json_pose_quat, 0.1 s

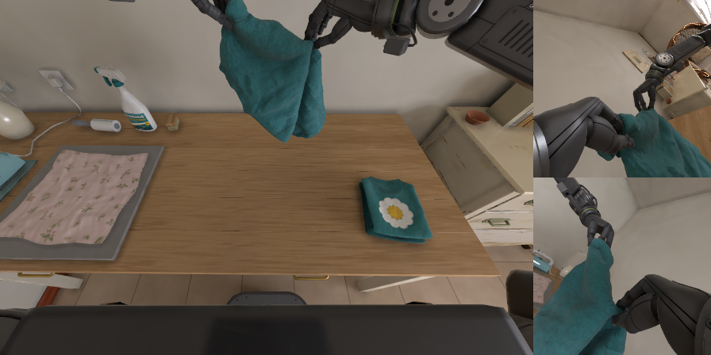R 563 -86 1251, 35 55 -76, 41 64 65, 0, tips 11 30 105, 18 43 106, 2 42 108, -10 39 103, -24 40 92. L 518 57 1302, 31 -47 -83, -45 69 -56, 0, tips 14 -30 106, 18 -42 106, 3 -40 107, -10 -38 102, -23 -39 92. Base. Head 0 54. Camera 127 0 1403, 58 0 -81, 0 -100 0
{"right": {"position": [0.563, -0.086, 1.251], "rotation": [0.096, 0.262, 0.902, 0.330], "gripper": 0.000, "thumb": [0.011, 0.030, 0.105], "index": [0.018, 0.043, 0.106], "middle": [0.002, 0.042, 0.108], "ring": [-0.010, 0.039, 0.103], "little": [-0.024, 0.040, 0.092]}, "left": {"position": [0.518, 0.057, 1.302], "rotation": [0.084, -0.269, 0.917, -0.283], "gripper": 0.000, "thumb": [0.014, -0.030, 0.106], "index": [0.018, -0.042, 0.106], "middle": [0.003, -0.040, 0.107], "ring": [-0.010, -0.038, 0.102], "little": [-0.023, -0.039, 0.092]}, "base": [0.000, 0.000, 0.000], "head": [-0.001, 0.950]}

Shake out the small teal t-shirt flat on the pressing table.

{"right": {"rotation": [0.096, 0.261, 0.902, 0.330], "gripper": 0.003, "thumb": [0.013, 0.028, 0.103], "index": [0.018, 0.056, 0.106], "middle": [0.003, 0.058, 0.107], "ring": [-0.012, 0.061, 0.105], "little": [-0.026, 0.061, 0.094]}, "left": {"thumb": [0.019, -0.070, 0.083], "index": [0.015, -0.020, 0.094], "middle": [0.005, -0.027, 0.099]}}
